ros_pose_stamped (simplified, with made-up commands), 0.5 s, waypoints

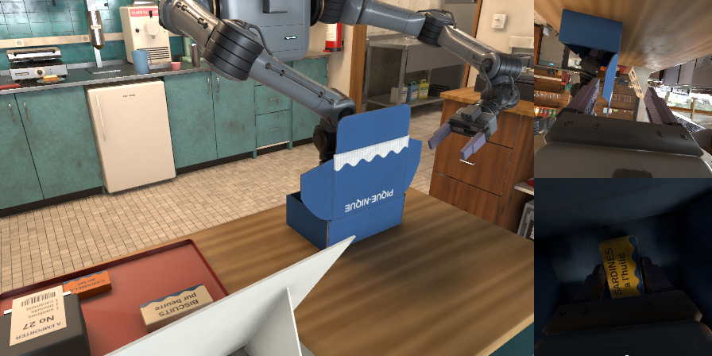R 433 -24 23, 26 -1 -97, -1 -100 0, 66. L 532 229 190, 0 -88 -47, 100 0 1, 80. Base. Camera 1086 -636 537, -78 47 -41, 53 85 -2
right_pose: {position: {x: 0.4335, y: -0.0237, z: 0.0228}, orientation: {x: 0.991, y: -0.004, z: 0.131, w: 0.003}}
right_gripper: {position: 0.0663}
left_pose: {position: {x: 0.5320, y: 0.2289, z: 0.1896}, orientation: {x: 0.608, y: 0.606, z: -0.361, w: 0.364}}
left_gripper: {position: 0.0797}
base: {forward: 0.0000, left: 0.0000, turn_left: 0.000}

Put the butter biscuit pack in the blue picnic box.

right_pose: {position: {x: 0.4329, y: -0.0252, z: 0.1008}, orientation: {x: 0.991, y: -0.005, z: 0.132, w: 0.002}}
left_pose: {position: {x: 0.5321, y: 0.2288, z: 0.1897}, orientation: {x: 0.608, y: 0.606, z: -0.361, w: 0.364}}
base: {forward: 0.0000, left: 0.0001, turn_left: 0.000}
